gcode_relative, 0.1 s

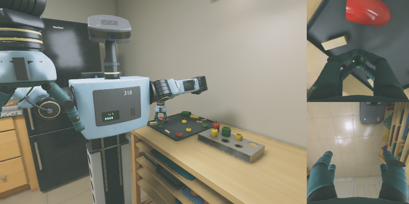R 381 -250 1219, 0 0 -100, 0 100 0, 112, tips 19 -66 131, 19 66 131, -19 66 131, -19 -66 131. L -215 436 903, 0 0 -100, 63 78 0, 0, tips 19 6 131, 19 -7 131, -19 -9 131, -19 11 131. Base. Camera 717 -216 1330, -82 52 -23, 54 84 -1

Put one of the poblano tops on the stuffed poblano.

T2 G91 G1 X0.2 Y0.4 Z6.4
